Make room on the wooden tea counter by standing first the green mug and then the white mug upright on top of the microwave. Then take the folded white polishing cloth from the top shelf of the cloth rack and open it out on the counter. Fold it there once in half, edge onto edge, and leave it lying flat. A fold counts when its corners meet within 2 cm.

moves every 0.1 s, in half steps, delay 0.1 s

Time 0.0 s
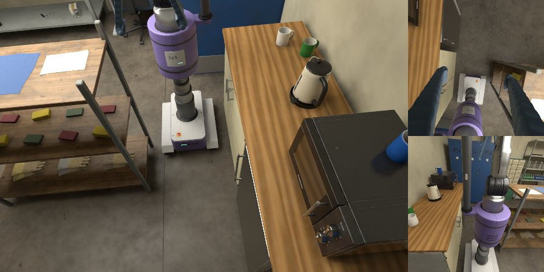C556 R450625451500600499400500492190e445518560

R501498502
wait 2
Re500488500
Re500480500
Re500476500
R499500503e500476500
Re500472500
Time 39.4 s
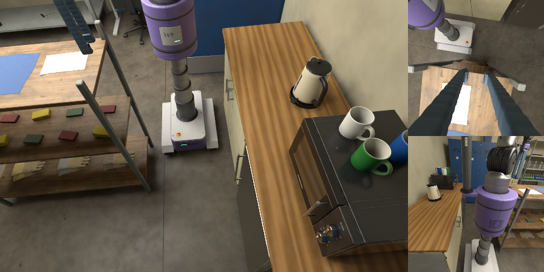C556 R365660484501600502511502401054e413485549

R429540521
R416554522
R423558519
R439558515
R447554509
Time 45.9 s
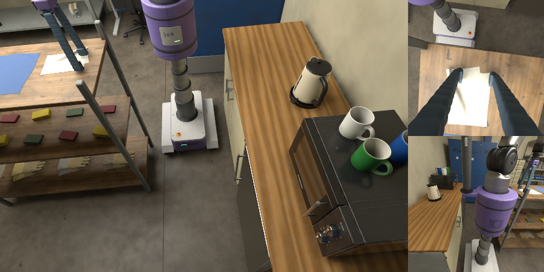C556 R337692499500600500508500400090e385498540

R484478509
R465468515501500502497
R446474520
R434488523500500500475
R429494523500496500500
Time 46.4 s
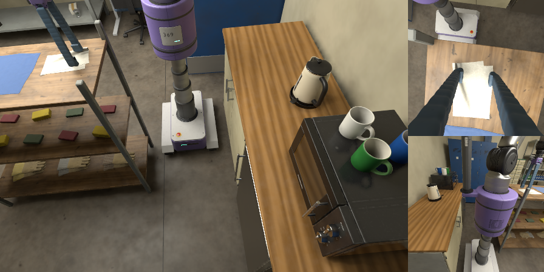C556 R328686502500600501508501400082e382498544

R431498522500494500479
R448506520498494501500
R464516513
R481522506
R494520502
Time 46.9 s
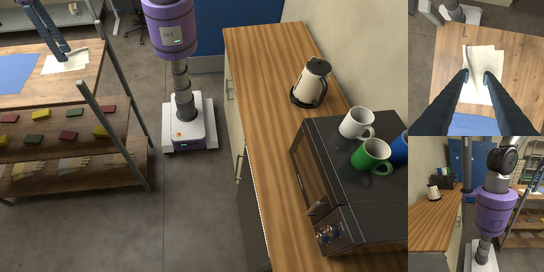C556 R314689507501600499512499401051e373503546

R501516502
R501512502501500502490
hold
R500506500500500500490
R500508500500500500490
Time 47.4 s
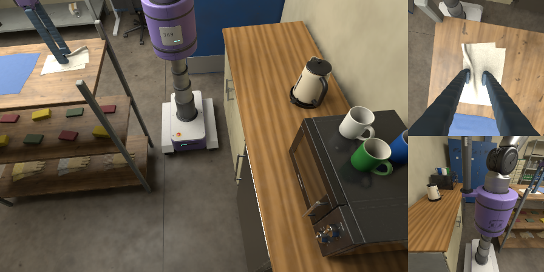C556 R313691507500600500512500401038e372503545

R501508502500500500490
R501508502502500499490
R501508502502500499490
R500508500500500500490
R503508501500500500491
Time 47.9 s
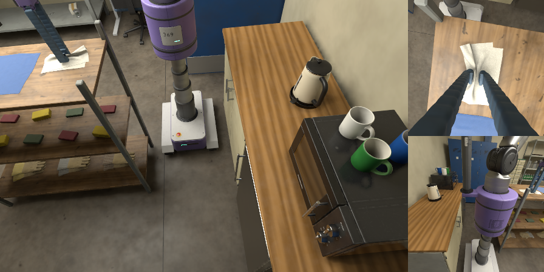C556 R313691507500600500512500401014e372503545

R503508501502500499494
R501508502502500499495
hold
hold
hold
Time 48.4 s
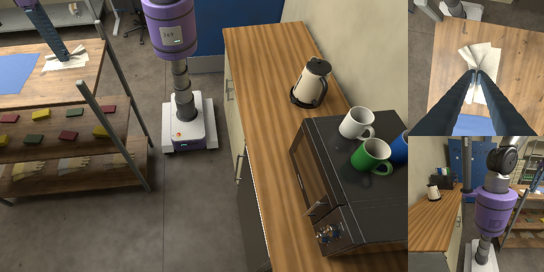C556 R313691507500600500512500401003e372503545

hold
R500496506
R503484512
R505460522
R506436530
R506422536
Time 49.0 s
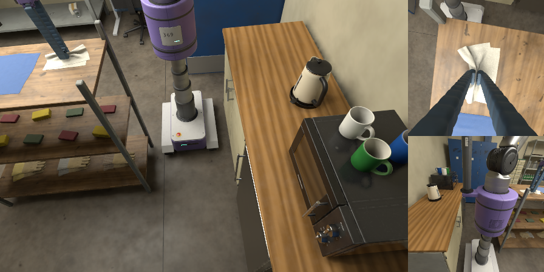C556 R314686510500600500512500401003e377499550

R506418536
R517418530
R531420522
R555430501501494497500
R573444478501490497500
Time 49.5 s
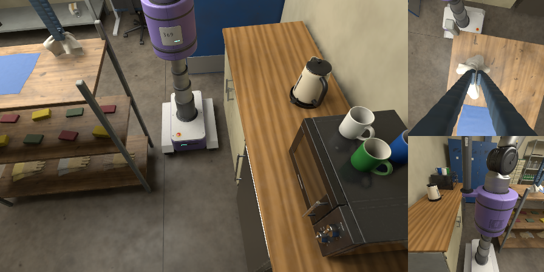C556 R319664518499600499513499401003e393488561

R586464458502488499500
R596480445501488497500
R597488440501488497500
R597490440500488496500
R600492443498488494500
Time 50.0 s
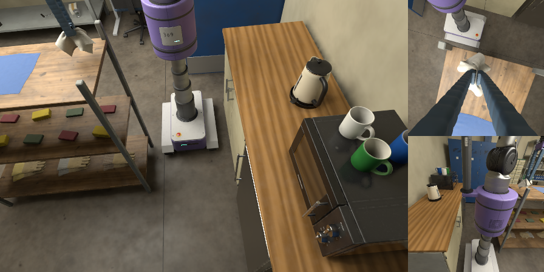C556 R344657505498600501524502403003e410483559

R601494447498488494500
R603494451498488496500
R606498454498488494500
R609500459496482495500
R608502464496474495500
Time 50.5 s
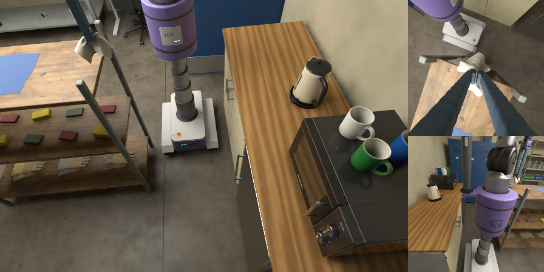C556 R372656491498600501535502406003e422481558

R611504469498470494500
R611506471498468494500
R613510475498468494500
R613512479499468492500
R612514484499468492500
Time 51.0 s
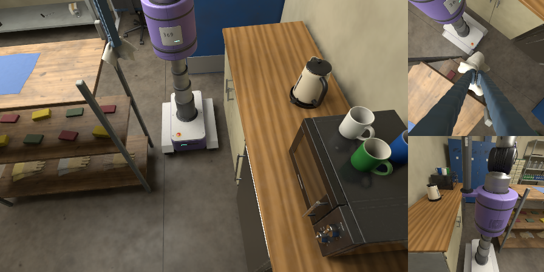C556 R403658483497600501560503420003e433480557

R612516484500470494500
R615516491500470494500
R615520496500468494500
R612524499497468493500
R613526501499470492500
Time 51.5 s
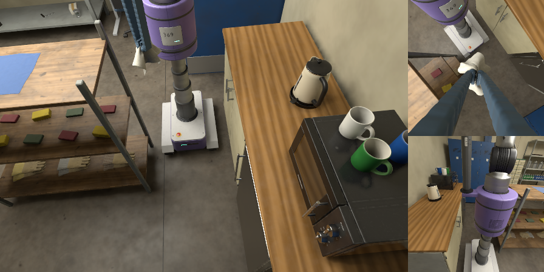C556 R434663479497600501581503441003e442480554

R613526507500470494500
R612530510500470494500
R610532515500472494500
R607534518501472493500
R608536520501472491500
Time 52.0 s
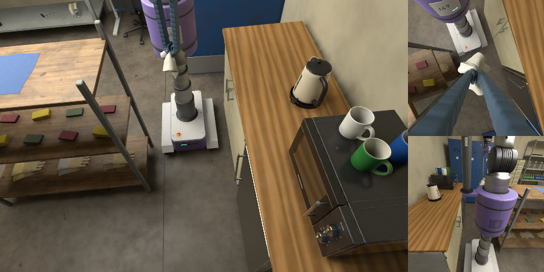C556 R464671482497600500594503466003e454482548

R608540525501472493500
R607540527501472493500
R604538526501472493500
R590534523501476493500
R574528521501480493500
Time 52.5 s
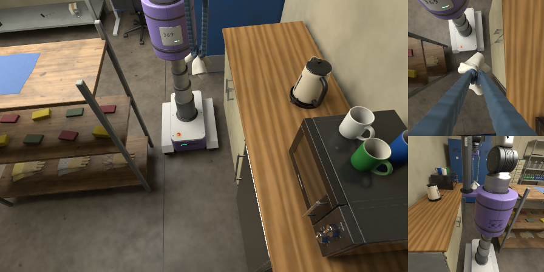C556 R493682489497600500600503491003e470487542

R552518515500486494500
R532512509500492496500
R515504505
hold
R500498500500500496500
